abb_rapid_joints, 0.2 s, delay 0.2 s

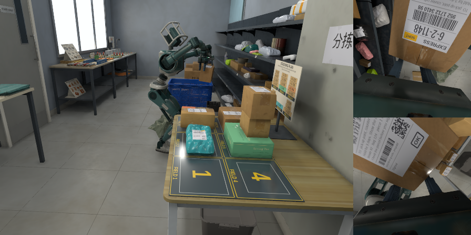R joints 127 8 -106 100 127 -79 36, 351 24 982, -4 -5 -100, 70 -71 0, 59. L joints 104 56 -82 117 96 -101 -27, 414 233 987, 17 4 -98, -99 -2 -17, 43. Torso joints 292. Base. Camera 599 -2373 1307, -19 92 -34, 98 21 3
T_ROB_R: MoveAbsJ [126.9,8.5,-105.9,99.7,127.3,-79.4,36.5], vmax, fine, tool0;
T_ROB_R: g_MoveTo 59.5;
T_ROB_L: MoveAbsJ [104.3,56.0,-82.2,117.3,96.4,-101.3,-27.0], vmax, fine, tool0;
T_ROB_L: g_MoveTo 43.4;
Set_torso [291.8];
Set_base [0.0,0.0,0.0];

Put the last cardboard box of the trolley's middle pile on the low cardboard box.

T_ROB_R: MoveAbsJ [127.2,7.6,-105.3,99.1,127.1,-79.2,35.9], vmax, fine, tool0;
T_ROB_R: g_MoveTo 54.0;
T_ROB_L: MoveAbsJ [104.6,55.1,-82.1,117.2,97.0,-101.2,-25.1], vmax, fine, tool0;
Set_base [-46.7,-48.8,6.9];
